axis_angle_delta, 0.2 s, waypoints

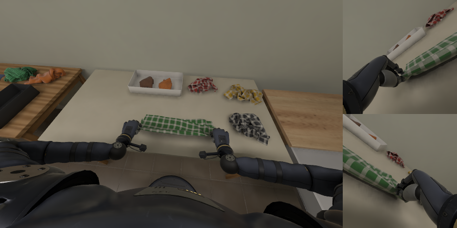R 428 -183 858, 44 1 -90, 90 3 44, 0, tips 13 43 124, 22 53 126, 1 51 126, -12 47 122, -27 49 109. L 415 246 858, 43 2 -90, -90 -3 -43, 0, tips 16 -40 125, 22 -57 127, 1 -53 126, -13 -47 121, -28 -49 110. Base. Head 8 55. Camera 122 10 1466, 57 8 -82, 14 -99 0

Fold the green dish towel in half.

right position: -2.9 -0.1 -1.6; rotation: 0.14 -0.99 0.00 2.5; gripper: 0.0; thumb: 0.7 4.0 -2.4; index: -0.3 -2.6 -1.3; middle: 0.4 -1.2 -0.7; ring: 0.0 0.0 0.0; little: 0.0 0.0 0.0
left position: -2.9 -0.1 -1.7; rotation: -0.06 -1.00 0.00 2.5; thumb: 0.5 -4.2 -2.4; index: -0.4 2.8 -1.3; middle: 0.4 1.4 -0.7; ring: 0.0 0.0 0.0; little: 0.0 0.0 0.0
base: 0.0 0.0 0.1
head: 0.4 0.0
